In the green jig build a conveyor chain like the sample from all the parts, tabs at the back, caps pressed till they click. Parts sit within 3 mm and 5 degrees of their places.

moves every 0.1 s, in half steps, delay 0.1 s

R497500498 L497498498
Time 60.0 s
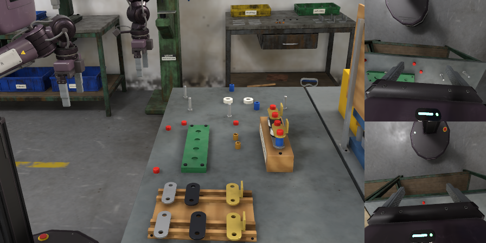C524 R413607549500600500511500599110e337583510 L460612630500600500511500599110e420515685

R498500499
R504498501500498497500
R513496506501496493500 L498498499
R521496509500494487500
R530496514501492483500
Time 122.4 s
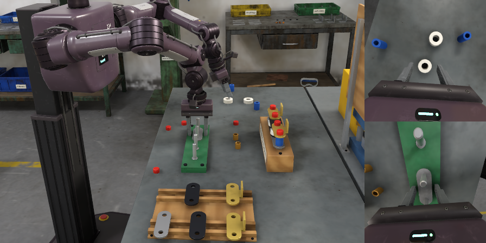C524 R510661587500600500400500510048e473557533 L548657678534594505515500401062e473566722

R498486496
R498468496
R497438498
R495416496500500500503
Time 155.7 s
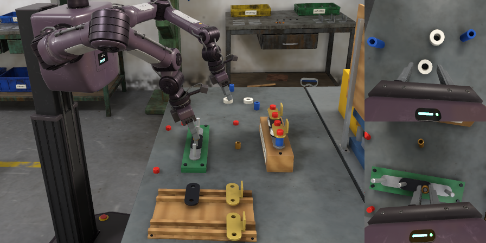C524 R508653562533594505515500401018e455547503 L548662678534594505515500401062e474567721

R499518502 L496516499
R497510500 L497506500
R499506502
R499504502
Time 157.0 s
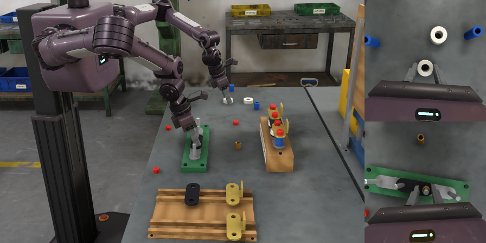C524 R508657562534594505515500401031e456550503 L548665678534594505515500401041e474568721

L498496499500500500490
R498486499 L498484499
R498470499 L497468498
R496444499 L493444489
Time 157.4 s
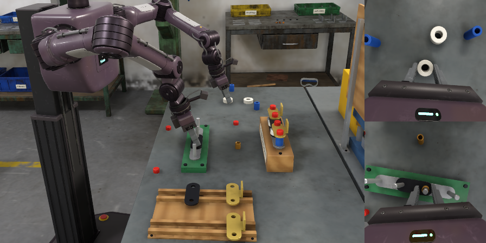C524 R508655562534594505515500401031e455548502 L548663678534594505515500401041e474567721

R497422495500500500508 L490428474500504500500
R498418470500506500500 L479440445502514501500
R499428443500514500500e451464472 L470460415503524500500
R500450416500520500500e446476468 L467474400501526498500
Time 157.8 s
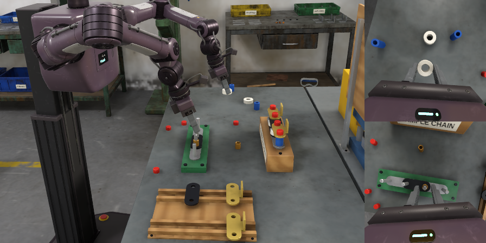C524 R508639558534594504512500401031e446540498 L545650669534594502507500400040e475565720

R501472399500524500500 L465480399500526500500
R500482393502526501500 L463482399499526502500
R501482396500524500500e447520461 L464482397499526502500e545482456
R499480395497522500500e450528463 L463482399500526500500e548480449
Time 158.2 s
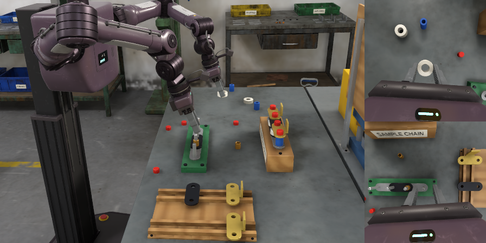C524 R509632536534594499494501400039e433541488 L537646647534594496487500401040e484562713

R499482395499522502500e452522470 L463482399500526500500e549484444
R499482395500524500500 L463482399500526500500e546486442
R499480395500528500500 L464482400500526500500e544486438
R499480395498530499500 L464482400500526500500e542484431
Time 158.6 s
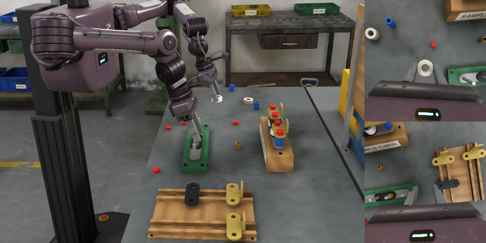C524 R509629513533594492476501403039e422545483 L530642625532594490468501405040e494558700

R499482398498530499500 L463482402500526500500e538486426
R500482403499526502500 L463482402497526500500e532486424
R500482413499522502500 L463482402497526500500e528488423
R497488439498516499500 L463482402500526500500
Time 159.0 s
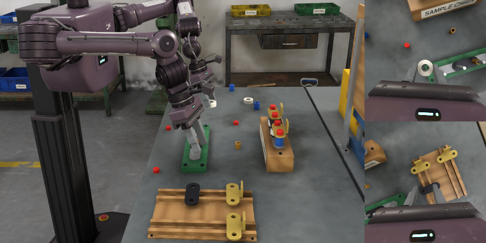C524 R509625490530594486456500410039e417546481 L522639602529594483450500413040e501555683

R497492465498510499500 L463482402500526500500
R500494484 L463482402500526500500
R500496497500502500500 L464482403498526499500
L463484405497526500500
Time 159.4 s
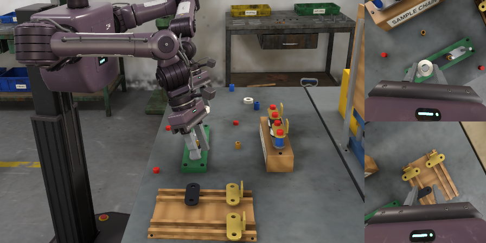C524 R509624483530594484451500413039e416547481 L514635580526594478434501425040e505553664

L464492410499526502500
L472520432500518500500e498506435
L482546458498510499500
L492548484
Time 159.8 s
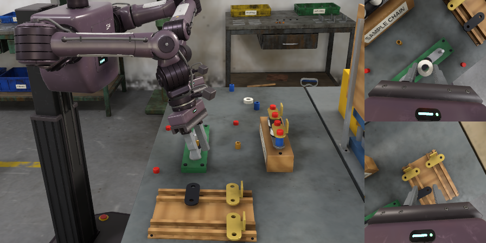C524 R509624483530594484450501413039e417547481 L508637562521594474423500437040e504555650

L498534499
L499516504
hold
hold
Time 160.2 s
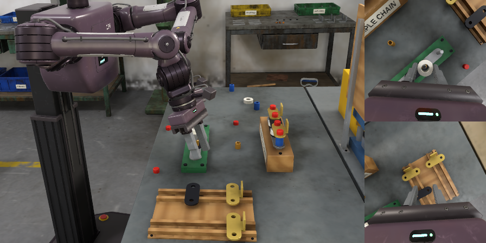C524 R509624483530594484450500413039e417547481 L507644561521594473422500437040e505558649

hold
hold
hold
R498496506 L501498506
